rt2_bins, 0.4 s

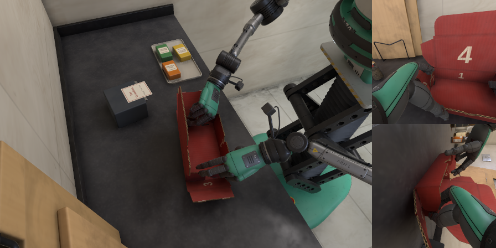R 535 12 32, 76 1 -65, -1 100 0, 0, tips 14 39 124, 23 51 124, 6 51 125, -10 43 56, -22 42 51. L 487 190 58, 44 -42 -79, -86 -46 -24, 96, tips 15 13 123, 24 -106 124, 6 -106 126, -10 -40 66, -22 -39 60. Base. Camera 632 571 743, -9 -61 -79, -99 15 0

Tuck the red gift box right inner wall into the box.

0 128 128 127 128 128 128 255 128 128 128 128 128 128 128 128 128 128 128 128 128 128 128 140 128 122 119 143 127 0 128 128 128 128 128 128 128 128 128 128 128 128 128 128 128 128 128 128
